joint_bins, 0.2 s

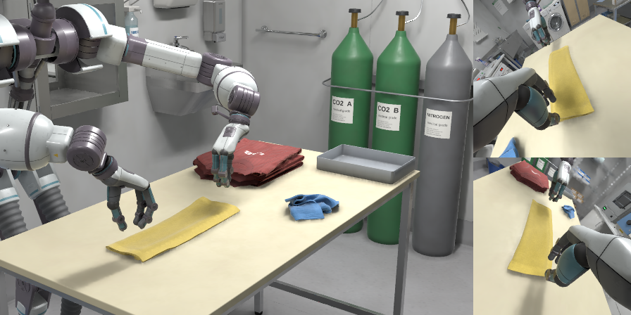R joints 94 58 -81 94 106 -55 -48, 721 -257 102, 1 0 -100, 28 96 0, 24, tips 22 37 153, 30 81 154, 6 81 154. L joints 88 52 -73 99 94 -57 -36, 706 164 99, 0 0 -100, -27 96 0, 29, tips 21 -33 153, 30 -82 154, 6 -83 154. Torso joints 472. Base. Camera 1883 -1396 764, -56 77 -29, 81 59 0

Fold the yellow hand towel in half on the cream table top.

127 133 126 138 115 141 153 62 127 122 129 128 131 129 128 130 129 126 132 127 138 112 138 158 62 128 128 128 128 128 128 128 128 128 128 128 128 128
